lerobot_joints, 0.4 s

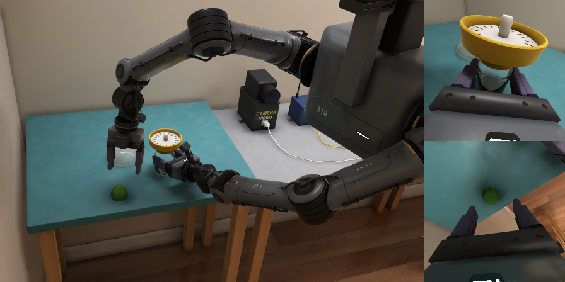R joints 113 -4 133 96 56 10 138, 509 -406 97, 15 15 -98, -70 72 1, 74. L joints 52 -22 -111 52 12 4 -116, 346 -439 56, 10 -98 -19, -99 -10 0, 64. Torso joints 524. Base. Camera 981 550 911, -53 -64 -55, -80 59 9
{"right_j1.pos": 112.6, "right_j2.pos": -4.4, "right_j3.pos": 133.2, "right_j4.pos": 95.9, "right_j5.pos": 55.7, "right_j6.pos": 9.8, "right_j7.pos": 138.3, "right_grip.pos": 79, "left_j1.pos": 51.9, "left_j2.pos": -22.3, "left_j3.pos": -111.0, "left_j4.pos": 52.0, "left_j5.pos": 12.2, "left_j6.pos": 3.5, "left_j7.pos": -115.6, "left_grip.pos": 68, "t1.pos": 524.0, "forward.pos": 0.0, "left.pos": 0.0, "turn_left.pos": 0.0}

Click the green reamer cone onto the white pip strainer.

{"right_j1.pos": 107.9, "right_j2.pos": -4.5, "right_j3.pos": 133.1, "right_j4.pos": 88.9, "right_j5.pos": 56.1, "right_j6.pos": 9.1, "right_j7.pos": 142.4, "right_grip.pos": 79, "left_j1.pos": 51.9, "left_j2.pos": -22.3, "left_j3.pos": -111.0, "left_j4.pos": 52.0, "left_j5.pos": 12.2, "left_j6.pos": 3.5, "left_j7.pos": -115.5, "left_grip.pos": 58, "t1.pos": 524.0, "forward.pos": 0.0, "left.pos": 0.0, "turn_left.pos": 0.0}
